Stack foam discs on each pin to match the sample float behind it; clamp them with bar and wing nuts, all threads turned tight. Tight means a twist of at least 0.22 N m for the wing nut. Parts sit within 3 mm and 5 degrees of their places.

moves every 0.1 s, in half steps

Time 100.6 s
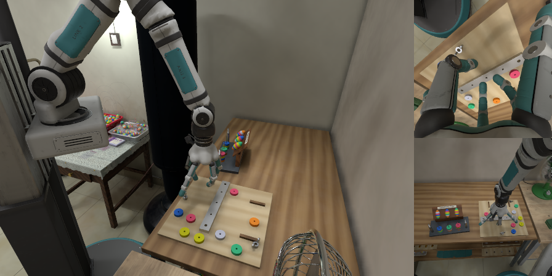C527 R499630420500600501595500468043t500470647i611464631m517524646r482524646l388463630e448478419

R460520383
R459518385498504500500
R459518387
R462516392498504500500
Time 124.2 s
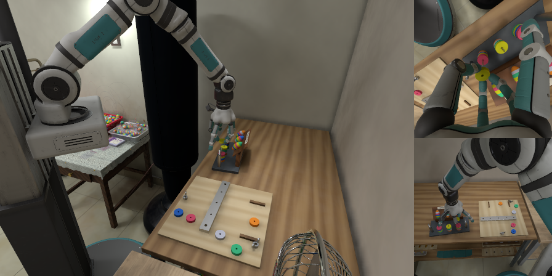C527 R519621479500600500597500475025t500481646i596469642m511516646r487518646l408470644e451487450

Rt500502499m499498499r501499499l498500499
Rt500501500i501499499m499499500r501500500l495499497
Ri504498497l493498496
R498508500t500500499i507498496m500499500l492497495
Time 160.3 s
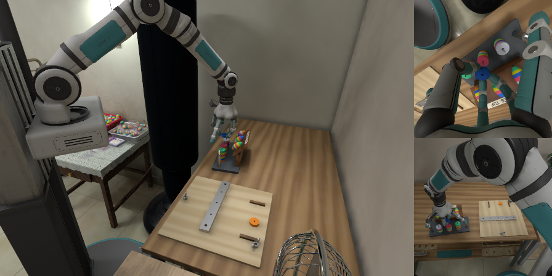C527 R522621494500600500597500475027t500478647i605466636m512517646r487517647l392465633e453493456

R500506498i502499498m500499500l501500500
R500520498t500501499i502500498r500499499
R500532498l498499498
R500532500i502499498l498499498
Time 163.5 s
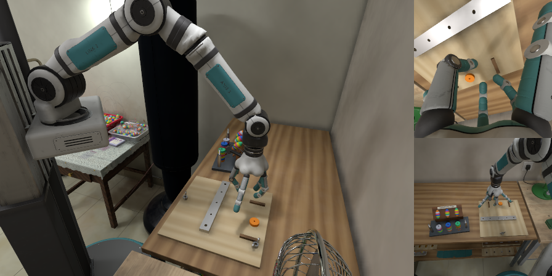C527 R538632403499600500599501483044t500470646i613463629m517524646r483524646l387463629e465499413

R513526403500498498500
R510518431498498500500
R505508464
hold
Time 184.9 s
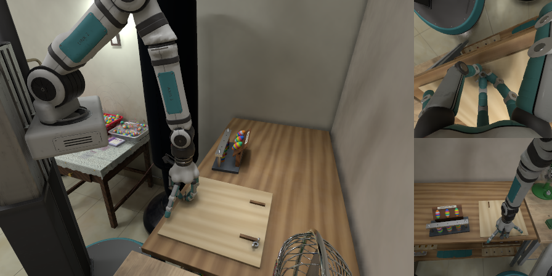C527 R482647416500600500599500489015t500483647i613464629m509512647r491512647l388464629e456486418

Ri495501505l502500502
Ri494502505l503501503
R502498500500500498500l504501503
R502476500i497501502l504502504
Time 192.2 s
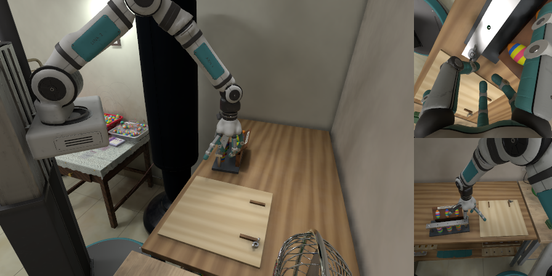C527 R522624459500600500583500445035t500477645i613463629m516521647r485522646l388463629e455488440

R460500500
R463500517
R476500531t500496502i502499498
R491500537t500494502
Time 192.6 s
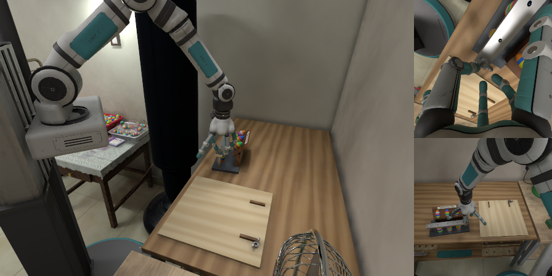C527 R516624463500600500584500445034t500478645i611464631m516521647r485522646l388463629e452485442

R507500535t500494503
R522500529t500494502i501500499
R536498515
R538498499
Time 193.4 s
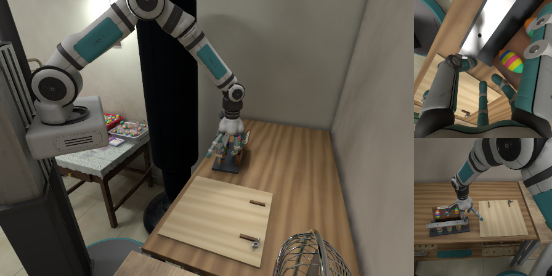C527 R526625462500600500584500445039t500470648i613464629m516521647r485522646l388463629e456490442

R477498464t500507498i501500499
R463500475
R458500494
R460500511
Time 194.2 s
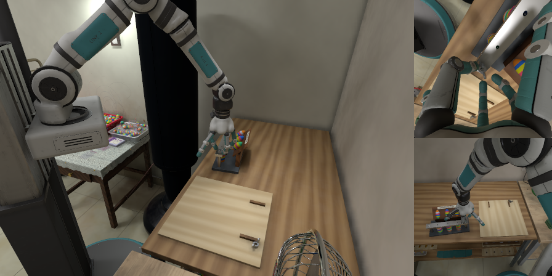C527 R517625466500600500584500445036t500475646i613463629m516521647r485522646l388463629e452486444

R531498522
R539498507t500498501
R536498489
R530498474t500502499i500500501
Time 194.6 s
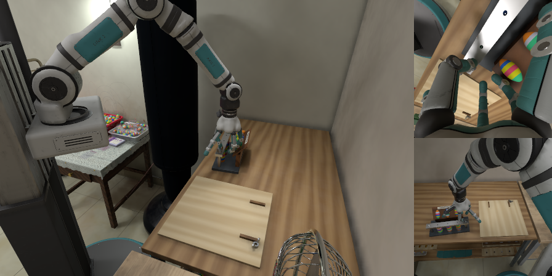C527 R524625467500600500584500445040t500469648i612464629m516521647r485522646l388463629e456490445

R515498464t500503498
R502498460t500505498i500500501
R485498464t500506498
R470498470t500506498
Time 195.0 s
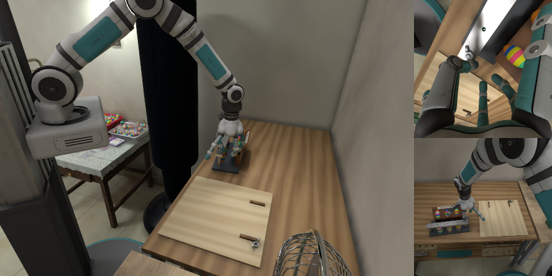C527 R525625461500600500583500445037t500473647i612464630m516521647r485522646l388463629e456489441

R460500484i501500499
R457500502
R465500519t500497501
R476500531t500496502i502499498
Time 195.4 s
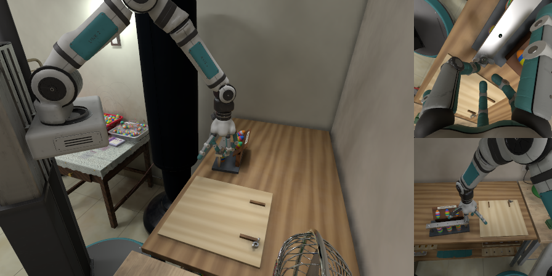C527 R517625461500600500584500445033t500479644i611464631m516521647r485522646l388463629e453485441

R493500537t500494503
R509500536t500493503
R524500528
R534498515t500497501
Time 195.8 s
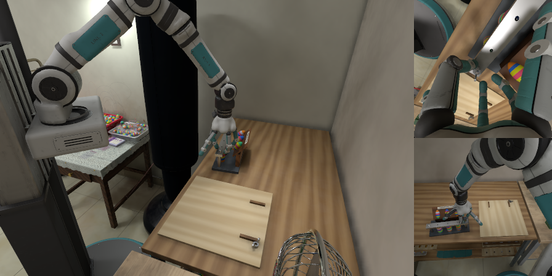C527 R520625468500600500584500445039t500471647i613463629m516521647r485522646l388463629e453487445

R539498497
R535498483
R522498469t500503499
R507498461t500504499
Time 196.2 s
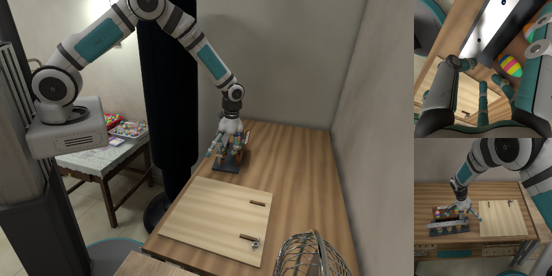C527 R526625464500600500584500445040t500468648i613463629m516521647r485522646l388463629e456490443

R491498460t500506498
R477498464t500506498
R463500477t500505498
R456500494
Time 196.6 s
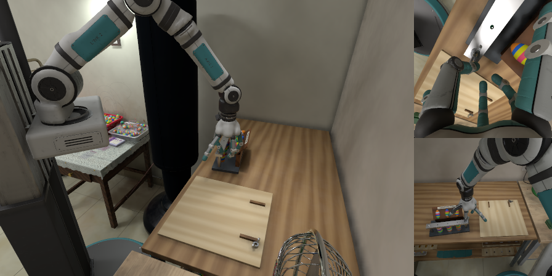C527 R521625459500600500583500445034t500477645i613463629m516521647r485522646l388463629e455487440

R460500513
R470500524t500497501
R483500518t500495502
Rt500494503
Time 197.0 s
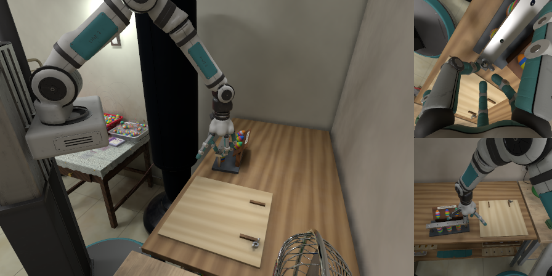C527 R516625462500600500584500445034t500478645i613463629m516521647r485522646l388463629e452485442

R498498500t500494503
Rt500494502
Rt500497502
R500488500500476500500t500503500m497497500r502497500
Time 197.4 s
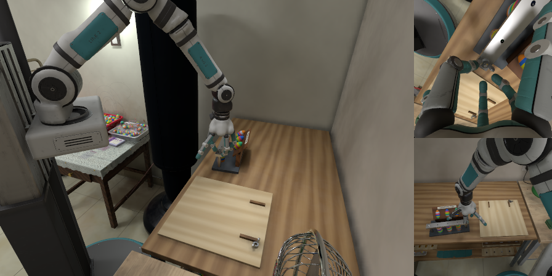C527 R516625462500600500585500447037t500474647i613463629m515521647r485522646l388463629e452485442

R500472500500438500500t500505500m497496500r502496500
R498470502500414500500t500503499i499500500m499499500r500499500
R497480506500404500500t500507497i498501502m497495497r503496498l501500501
R499490510500402500500t500501500i500501500m499499500r501499500l499500500
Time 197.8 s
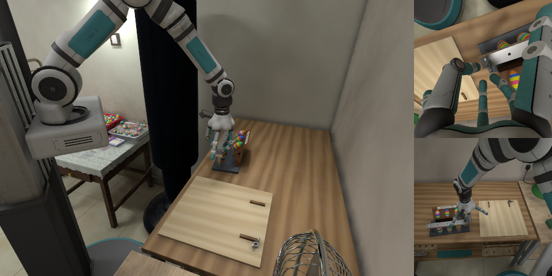C527 R516620463500600500600500509026t500480645i610464632m512517646r487518646l388463629e450483442

R499496510500402500500t500503499i502500498m498497499r501498499l500500501
R497500510500402500500t500505498i499500500m497496498r503496498l504501504
R497500510500402500500t500498501i504498496m501500501r500500501l501500500
R499502510500402500500i502499498
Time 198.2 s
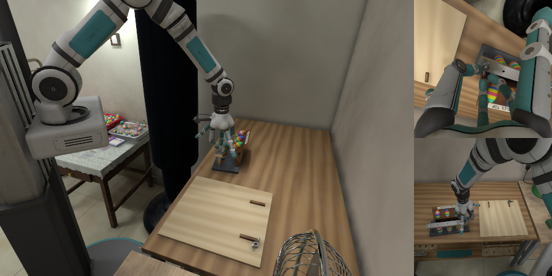C527 R516620466500600500574500567020t500483645i608465634m511515645r489516645l390464632e450483443

R499508508500406500500l497499497
R497522506500420500500i503499497l498499498
R498534502500438500500m500501500
R498530498500462500500l496499496
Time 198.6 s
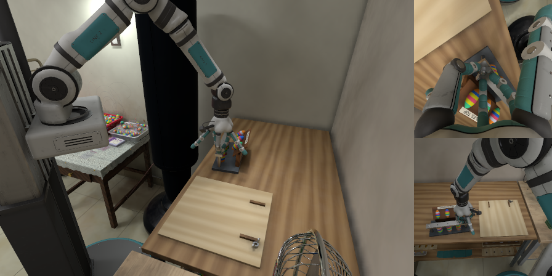C527 R516626467500600500519500598027t500478647i610464632m513517647r488517647l391464632e452486445

R498514498t500501500m499499500r500499500l497499497
Rt500504500m497496500r502497500
Rt500505500r503496500l497499497
R500500498t500505500m497495500r503496500
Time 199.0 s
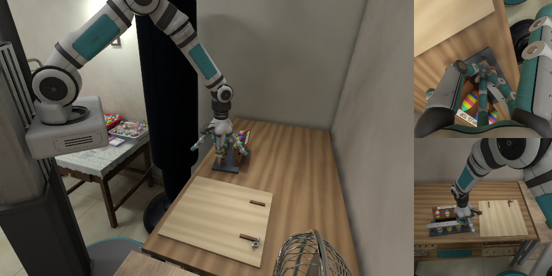C527 R515627467500600500517500599019t500482647i611464631m510514647r489515647l390464632e453487445

R500502498t500505500m497495500r503495500
Rt500505500m497496500r503495500
Rt500501500m499500500r503495500
Rt500502499m498498499r501499499
Rt500514492i500500499m492489493r507490493l499500499
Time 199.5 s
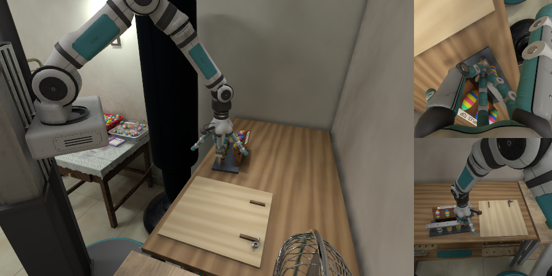C527 R516627467500600500517500599014t500484648i611464631m509512648r492511648l390464632e453487445

Rt500525483i498501502m486481485r512483486l501501501
Rt500530477i495502504m483477480r516478481l504502504
Rt500529478i494502504l505502504
Ri494502504l505502504
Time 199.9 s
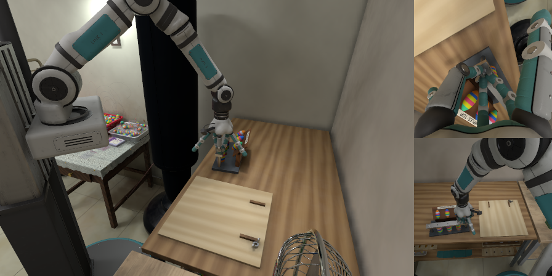C527 R516627467500600500517500599010t500487646i605466636m508511646r494510646l395466636e453487445

R496500497500500500500i494502504m484477481r514479482l505501503
R496500497500510500500i493502504l505501504
R498500498500526500500i493502504l505501503
R498500500500546500500i493502504r513479483l505502503
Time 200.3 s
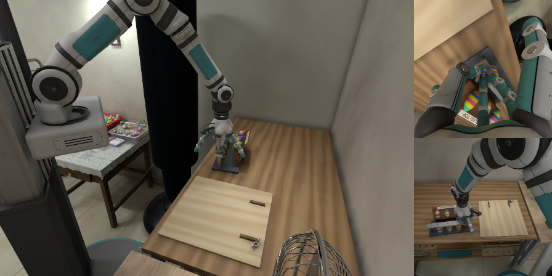C527 R516627467500600500525500597009t500487646i597469641m508510646r494510646l400467640e453487445

R496500499500566500500i494502503l503501502
R496500499500580500500i494502503l503501502
R498500500500586500500l503501502
R498500500500586500500r513478482l502501501
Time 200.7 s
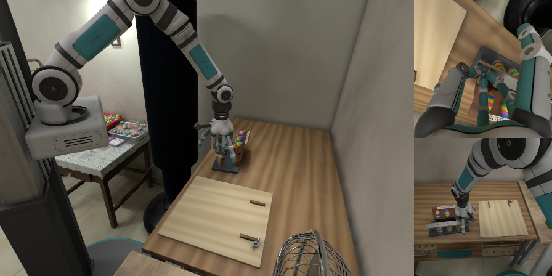C527 R516627467500600500572500569009t500487646i591471644m510508646r494510646l405469643e453487445

R498500500500586500500m481481481
R498500500500586500500i499500501m479483481r510476482
R498500502500584500500m477484482r508475483l501500500
R500500502500578500500
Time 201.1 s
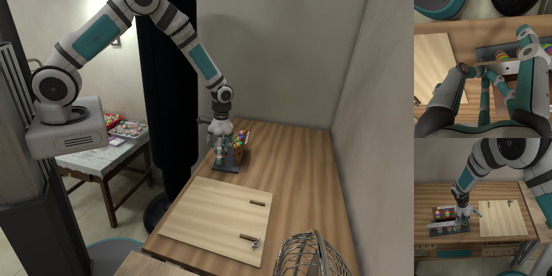C527 R516627467500600500599500514010t500487646i590471645m513506646r498513645l406470643e453487445

R500500502500572500500t501527480m476485482r505474483l502501501
R500500502500566498500t501527480m475486482r504473483l503501501
R500500498500560500500t502527480m478488484r504472483
R501500496502554500500t502527480m477489484r503471482l503501501
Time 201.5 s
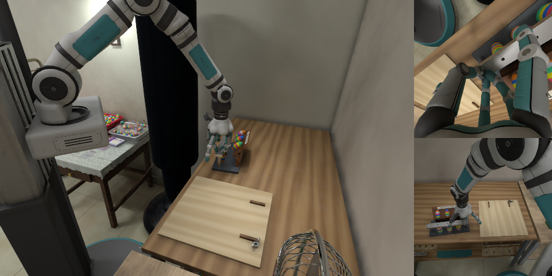C527 R516627467500600500594500466009t500488645i589471645m511504645r499513645l409471644e453487445

R500498498500550498500t502527480r502471482
R500498498500546498500t502527480r501470482
R500500498500542498500t503527480m476489484r500469482
R500500498500538498500t503527480m475490484r499468482
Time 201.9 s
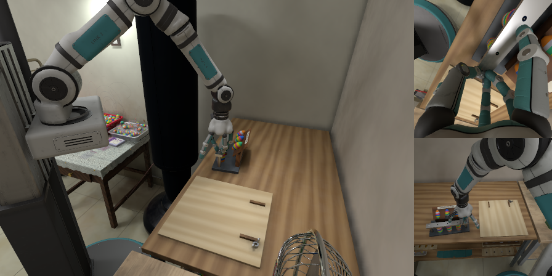C527 R515627467500600500578500437010t500488646i589471645m512504645r500514645l411471645e453487445

R500500498500536498500t503527480r498468482
R500500498500526498500t504527480m474491484r497468482
R500500498500514498500t504527480r496467482
Rt504527479r496467481
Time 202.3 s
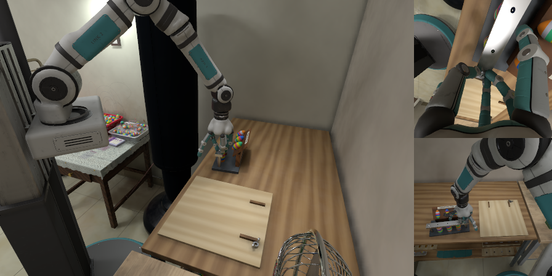C527 R515627467500600500567500426010t500488646i589471645m512504645r501514645l411471645e453487445

Rt505527479m474492484r495466481
Rt504526480m475491484r496467481
Rt502513492m488494493r500483492
Rt500500501m500499500r500500501
Rt500499500m500501500r499500500
Rr498500500
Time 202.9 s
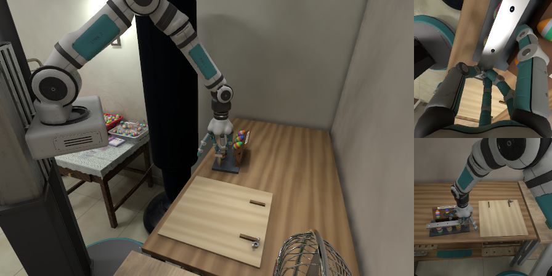C527 R515627467500600500566500425014t500486646i589471645m514505646r502516645l411471645e453487445

Rt500499499m499501499
Rt500498500m499502500r496500500
Rt500494500i503499499m501507500r492504500l497499499
Rt500491501i513496493m503512501r487505502l488496493
Rt500489501i514495491m503513501r485506502l487496492
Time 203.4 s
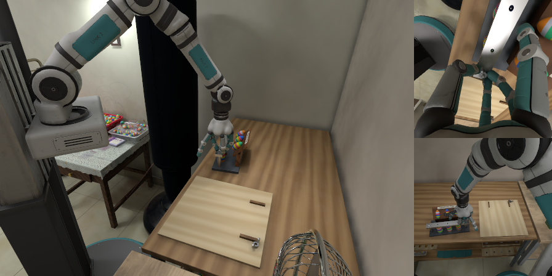C527 R516627467500600500566500425020t500482645i593470644m515510645r499519644l407470643e453487445

Rt500491502i512496492m501510502r486505503l487496492
Rt500493502i510497492m498504501r488503502l489496492
Rt500502500i510497492m496499499r494494500l490497492
Rt500512495i503499497m492492495r505487495l497499498
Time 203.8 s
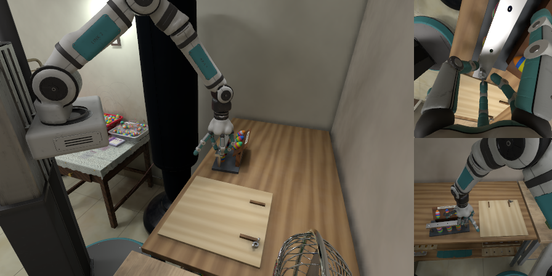C527 R516627467500600500565500424034t500475646i608465633m514518646r485522646l392465633e453487445

Rt500521489i495502504m489486491r512482491l505502504
R500496498t500520489i494502505m490487492r513482490l506502505
R502480500t500517490i494502505m494493495r510484491l506502505
R504456501t500513493i494502504m497496498r507487493l506502504
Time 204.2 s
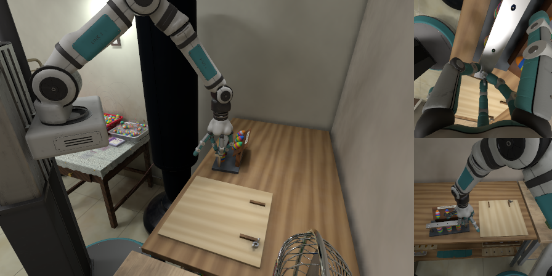C527 R515628467500600500566500425023t500479645i605466636m509511643r488519646l395466636e453487445

R506438489t500512493i494502504m493492494r512481488l506502504
R508438471500498500500i494502504r512483489l506502504
R511460435t500505498i493502504m496496497r506492495l507502504
R520484400500496500500t500502500i493502504m497498499r504497498l507502504
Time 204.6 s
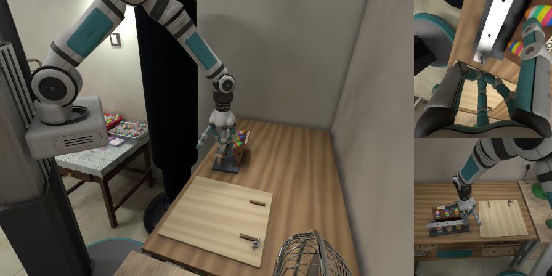C527 R517616460500600500566500425000t500494637i597469641m506505639r494506640l403469641e448481440

R525502380500494500500t500485509i516495488m506511507r495510507l484495488
R525510376500494500500t500488508i513496491m505510507l487496491
R525518376500494500500t500490506i512496491l488496491
R523524378500494500500i507498494l495498496
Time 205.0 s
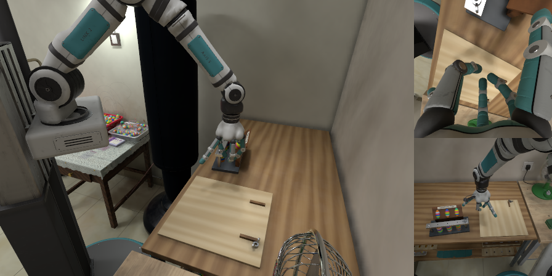C527 R523618434500600501570501428019t500482646i607465634m510514646r489514646l394466635e452482428

R523530378498494500500l496499497
R525532378498494500500t500499500
R523532380498494500500l496499496
R523532380498494498500l497499497
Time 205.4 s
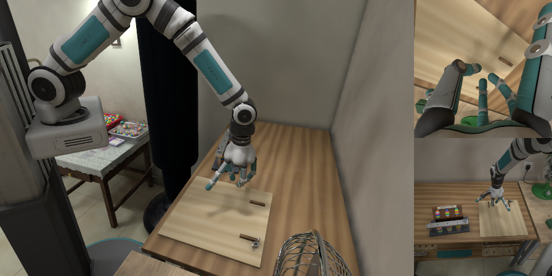C527 R528624411499600501573501431022t500481646i613464629m511515646r489515647l390465632e458489415

R522532382498494498500
R522532382498494500500l496498496
R524530384500494500500
R524530386500494500500l498499498
